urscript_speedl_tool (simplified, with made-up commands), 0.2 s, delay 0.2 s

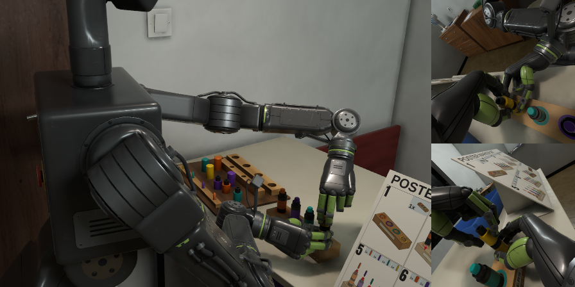R 264 583 939, 84 28 46, 48 0 -88, 17, tips 15 30 124, 23 62 125, 6 62 125, -10 43 56, -22 42 51. L 268 538 943, 0 100 0, 31 0 95, 21, tips 15 -28 124, 24 -64 126, 5 -64 126, -10 -43 56, -22 -42 51. Base. Camera 1405, 1 36 93, 100 -2 0

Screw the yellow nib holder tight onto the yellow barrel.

right: speedl(in_tool([0.000, -0.003, -0.001, 0.00, 0.00, 0.00]), a=5)
right: rq_move(249)
right: set_thumb([0.000, 0.000, 0.000])
right: set_index([0.000, 0.000, 0.000])
right: set_middle([0.000, 0.000, 0.000])
right: set_ring([0.000, 0.000, 0.000])
right: set_little([0.000, 0.000, 0.000])
left: speedl(in_tool([0.005, 0.002, -0.002, -0.01, 0.02, -1.81]), a=5)
left: rq_move(171)
left: set_thumb([0.000, -0.007, 0.000])
left: set_index([0.000, 0.000, 0.000])
left: set_middle([0.005, 0.003, 0.000])
left: set_ring([0.000, 0.001, 0.008])
left: set_little([0.000, 0.001, 0.008])
set_base([0.000, 0.000, 0.00])
